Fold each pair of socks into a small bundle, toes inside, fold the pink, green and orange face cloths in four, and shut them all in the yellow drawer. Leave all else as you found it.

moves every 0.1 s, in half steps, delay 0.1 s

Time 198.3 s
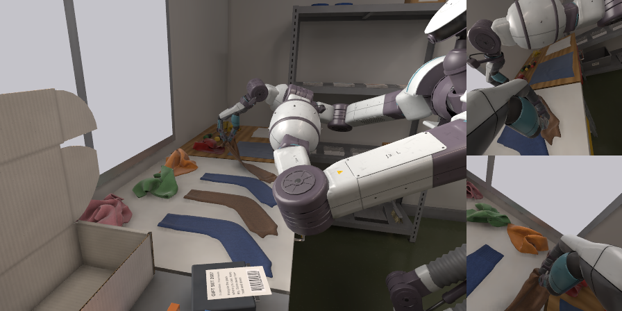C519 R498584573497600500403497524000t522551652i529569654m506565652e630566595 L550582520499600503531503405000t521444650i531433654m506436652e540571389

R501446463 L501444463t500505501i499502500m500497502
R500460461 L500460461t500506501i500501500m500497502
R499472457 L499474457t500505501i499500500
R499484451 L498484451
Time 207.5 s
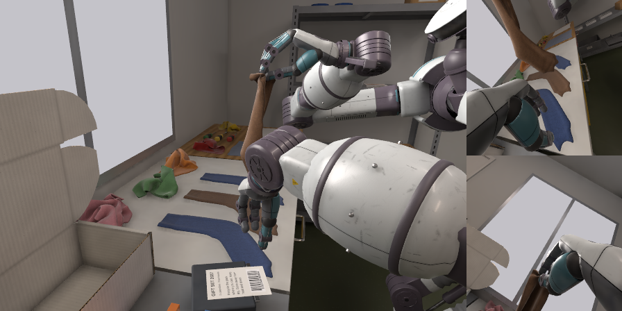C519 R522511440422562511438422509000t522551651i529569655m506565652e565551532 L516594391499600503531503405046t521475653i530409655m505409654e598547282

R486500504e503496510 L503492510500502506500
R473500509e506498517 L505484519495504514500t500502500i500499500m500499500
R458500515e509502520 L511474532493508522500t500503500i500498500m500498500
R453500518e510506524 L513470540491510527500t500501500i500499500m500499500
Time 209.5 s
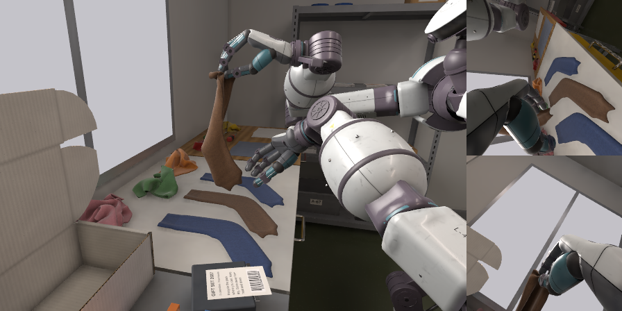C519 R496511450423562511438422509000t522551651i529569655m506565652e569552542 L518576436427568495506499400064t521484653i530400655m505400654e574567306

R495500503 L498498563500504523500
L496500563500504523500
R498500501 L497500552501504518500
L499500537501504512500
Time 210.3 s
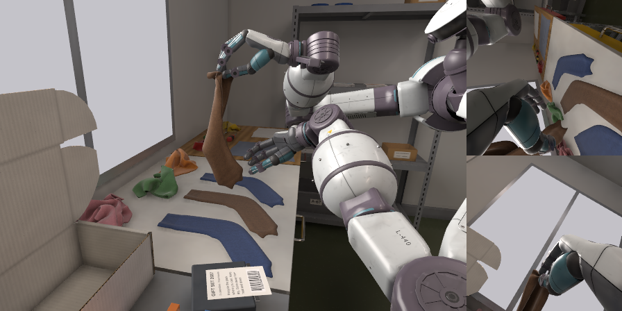C519 R495511451423562511438422509000t522551651i529569655m506565652e570552543 L517575450416554498503500400064t521484653i530400655m505400654e567578319

hold
hold
hold
hold
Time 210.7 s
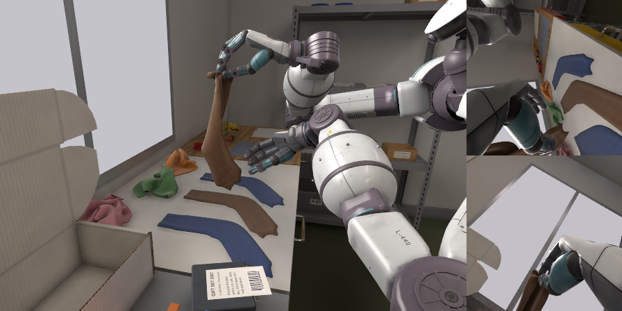C519 R495511451423562511438422509000t522551651i529569655m506565652e570552543 L517575451416554498503500400064t521484653i530400655m505400654e567578319

hold
hold
hold
hold
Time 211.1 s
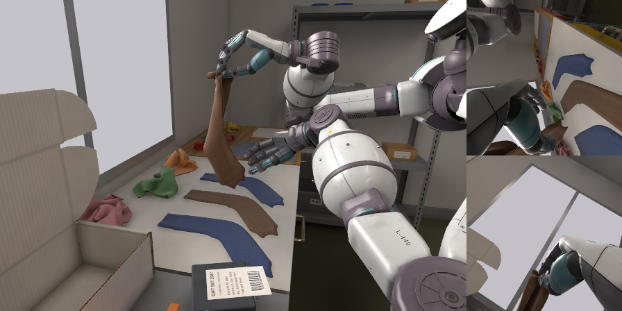C519 R495511451423562511438422509000t522551651i529569655m506565652e570552543 L517575451416554498503500400064t521484653i530400655m505400654e567578319

hold
hold
hold
hold
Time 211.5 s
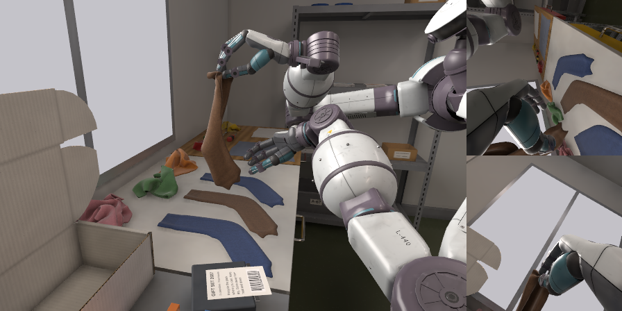C519 R495511451423562511438422509000t522551651i529569655m506565652e570552543 L517575451416554498503500400064t521484653i530400655m505400654e567578319

hold
hold
hold
hold
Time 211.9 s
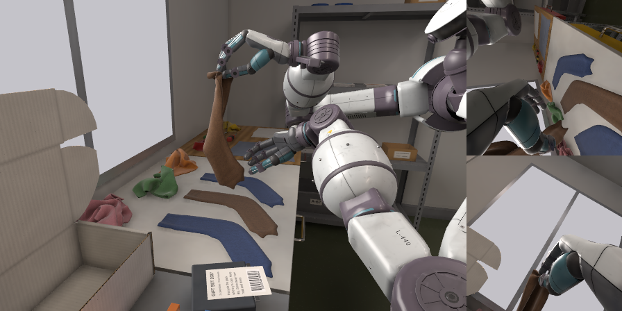C519 R495511451423562511438422509000t522551651i529569655m506565652e570552543 L517575451416554498503500400064t521484653i530400655m505400654e567578319

hold
hold
hold
hold
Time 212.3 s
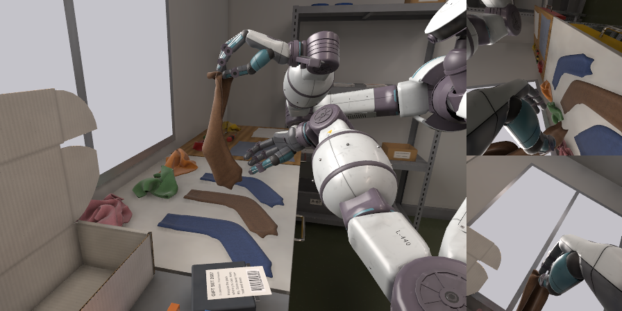C519 R495511451423562511438422509000t522551651i529569655m506565652e570552543 L517575451416554498503500400064t521484653i530400655m505400654e567578319

hold
L491504498t500499500i500501500m500501500
L483510498t500498500i500502500m500502500
L474516496t500496500m501501500
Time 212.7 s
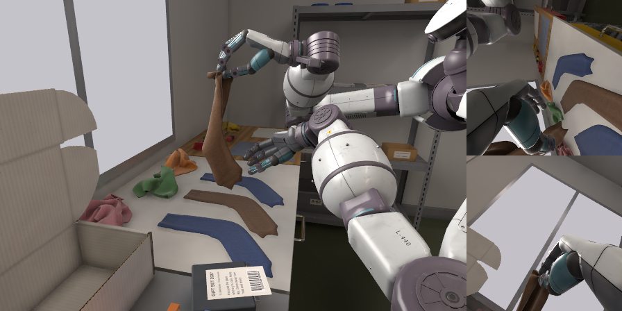C519 R495511451422562511438422509000t522551651i529569655m506565652e570552543 L516576450416554498503500400062t521483653i530401655m505401654e568578319

L468518498t501493500i500504500m501502500
L464518497t501500500i500501500m500501500
L464518497t500496500i500504500m500503500
L465518495t499500500i500501500m500501500
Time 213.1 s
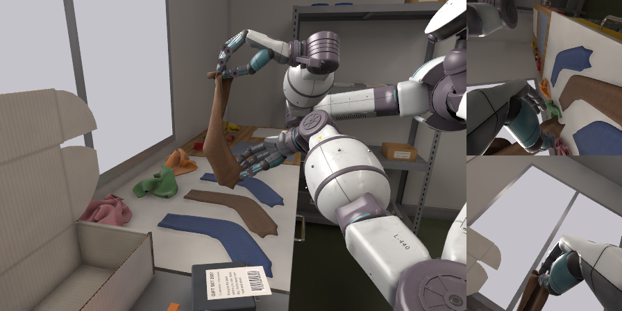C519 R495511451423562511438422509000t522551651i529569655m506565652e570552543 L509580450416555498503500400056t522480653i530404655m506402654e568578318

L466518497t500498500i500502500
L466518497t500493499i500505499m500503499
L467518498t500499500i500502500m500503500
L472516497t500498500i500502500m500501500
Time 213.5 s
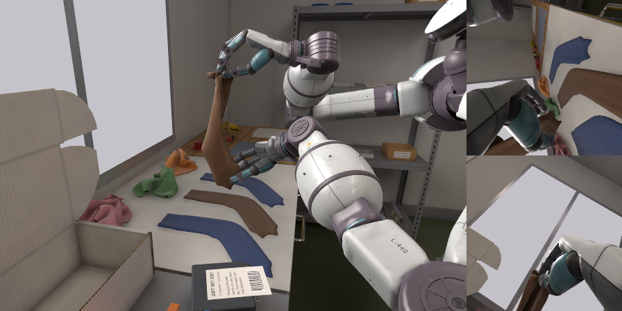C519 R495511451423562511438422509000t522551651i529569655m506565652e570552543 L502583449416555497503500400047t522475653i530408654m506405654e569579318

L481510499t500503500i500499500m500501500e499494496
L489504499t500502500m500501500
L496500499
hold
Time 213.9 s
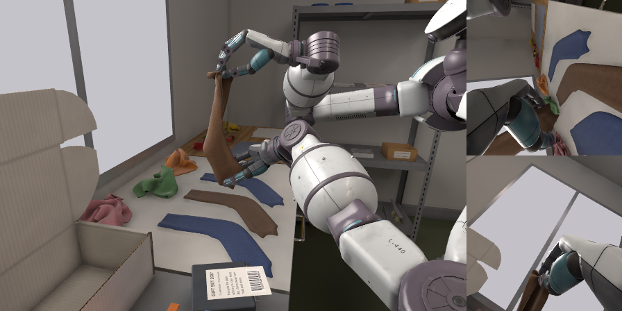C519 R495511451422562511438422509000t522551651i529569655m506565652e570552543 L500585449416554498503500400050t521477653i530407654m506406654e569578317

hold
hold
Lt500496500i500503500m500504500
Lt500495500i500504500
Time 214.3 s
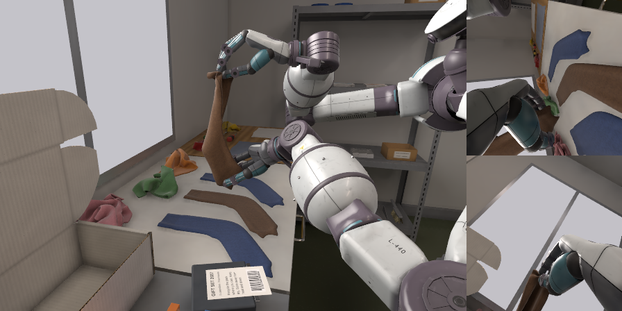C519 R495511451423562511438422509000t522551651i529569655m506565652e570552543 L500585449416554498503500400048t521476653i530408654m506407654e569578317

Lt500500501i500501500m500501500
Lt500493499i500504500m500502500
Lt500499500i500501500
Lt500495499i500503500
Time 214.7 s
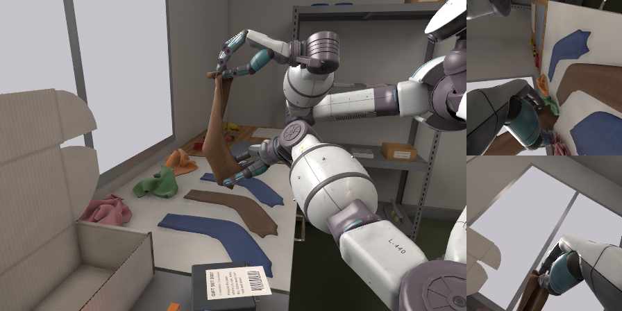C519 R495511451423562511438422509000t522551651i529569655m506565652e570552543 L500585449416554498503500400039t522471653i530412654m506411654e569578317

Lt500502500i500499500
Lt500501500i500499500
Lt500498500i500503500m500503500
Lm500504500
Lt500496500i500504500m500504500
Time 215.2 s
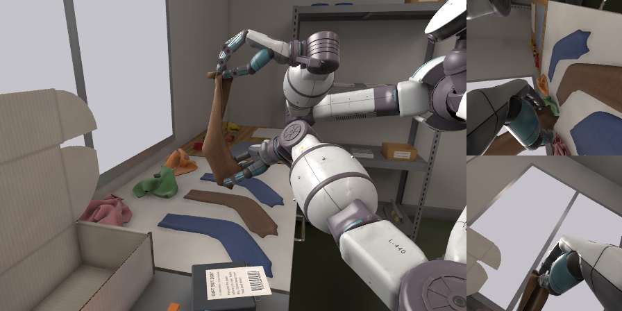C519 R495511451423562511438422509000t522551651i529569655m506565652e570552543 L500585449416554498503500400035t522470653i530414654m506414654e569578317

Li500501500m500501500
Lt500502500i500499500
Lt500499500i500501500m500501500
Lt500493499i500505499m500502499
Lt501485497i500510498m500505499
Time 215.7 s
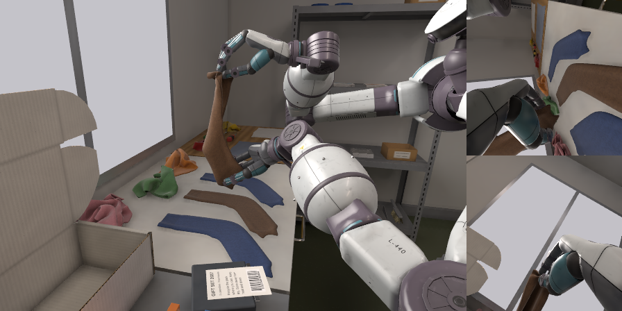C519 R495511451423562511438422509000t522551651i529569655m506565652e570552543 L500585449416554498503500400026t522464652i530418654m506417654e569578317

Lt500501501i500500501m500501501
Lt500501500i500499500m500500501
Lt499507502i500497501
Lt500499501i500503500m500503500
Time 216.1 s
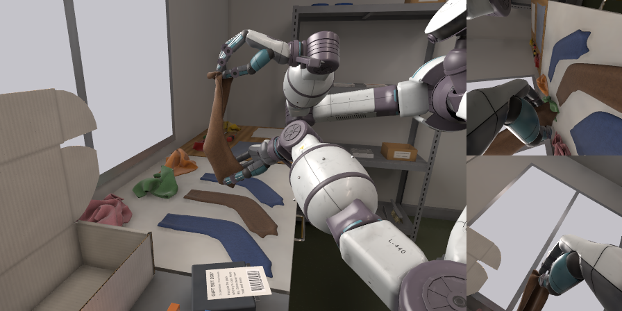C519 R495511451423562511438422509000t522551651i529569655m506565652e570552543 L500585449416554498503500400025t522464653i530419654m506418654e569578317

Lt500496499i500502499m500502499
Lt500499500i500499500m499500500
Lt500499500i500501501m500502500
Lt500493499i500504500m500503500
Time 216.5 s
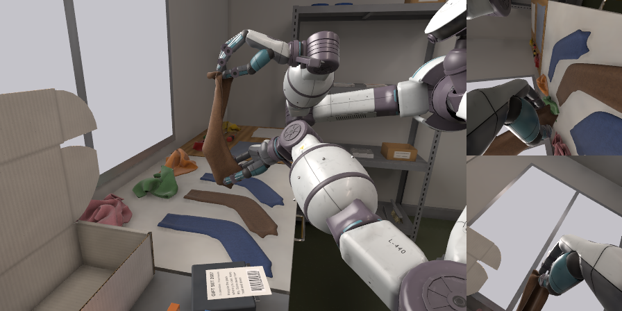C519 R495511451423562511438422509000t522551651i529569655m506565652e570552543 L500585449416554498503500400022t522462653i530420654m506419654e569578317

Lt500501500i500499500m500500501
Lt500501500i500501500m500501500
Lt500499501i500503501m500505500
Lt500498501
